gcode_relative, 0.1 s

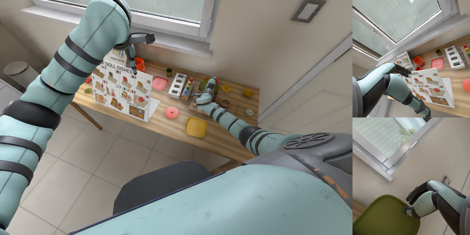R 575 -434 157, 61 -50 -62, 37 -51 78, 13, tips 13 26 104, 17 52 105, 4 52 105. L 522 -13 426, 0 0 -100, -100 0 0, 81, tips 13 10 103, 18 -89 104, 3 -89 105. Base. Camera 87 -25 727, 48 -18 -86, -33 -94 2

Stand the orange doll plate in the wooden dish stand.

T1 G91 G1 X-3.3 Y3.3 Z7.8
